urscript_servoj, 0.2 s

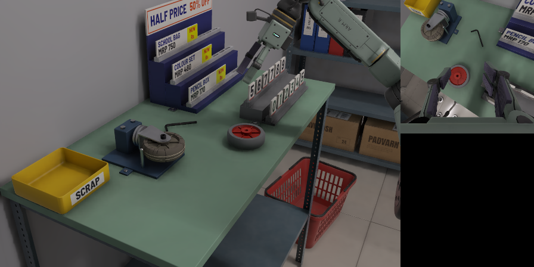R joints 106 91 -53 88 -72 100 -12, 537 -436 170, 50 16 -85, 6 -99 -15, 69. Torso joints 574. Base. Camera 562 602 559, 8 -87 -48, -100 -9 0
servoj([1.8585, 1.5917, -0.9243, 1.5391, -1.2548, 1.7393, -0.2069])
rq_move(109)
set_torso([0.574])
set_base([0.000, 0.000, 0.0000])

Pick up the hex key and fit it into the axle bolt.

servoj([1.7245, 1.7232, -1.0748, 1.4015, -1.2930, 1.7515, -0.3094])
rq_move(194)
set_torso([0.573])
